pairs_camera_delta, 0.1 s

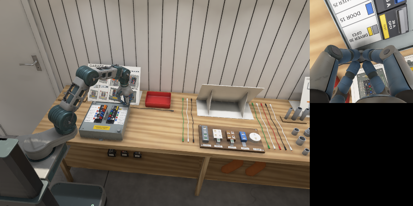R -213 -4 1605, -1 76 65, -33 -62 71, 14, tips 0 -16 157, 17 0 158, 0 16 157, -16 0 157. Base. Camera 1939, 1 -76 -65

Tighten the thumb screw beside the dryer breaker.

position x=+0 y=+0 z=+0 rotation rx=+0.2 ry=-21.3 rz=-18.1 grip=+1 thumb thumb_x=+0 thumb_y=+0 thumb_z=-1 index index_x=+0 index_y=+0 index_z=+0 middle middle_x=+0 middle_y=+0 middle_z=+0 ring ring_x=+0 ring_y=+0 ring_z=+0 | base forward=+0 left=+0 turn_left=+0.0
